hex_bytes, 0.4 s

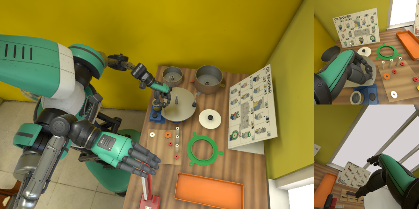R -92 558 148, 46 87 -19, 80 -50 -33, 96, tips 15 -12 123, 21 106 124, 4 106 125, -13 107 122, -28 104 102. L -38 905 524, 3 91 -42, -100 0 -7, 8, tips 16 -31 124, 16 -63 125, 6 -45 63, -10 -43 56, -22 -42 51. Base. Camera 1129, -7 86 50, 100 8 0

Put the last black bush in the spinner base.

8008008008008008000008008008008008008008008008008008008008008008007397FD9B1800800800FFF800800800800800800800800800800800800800800800800800800
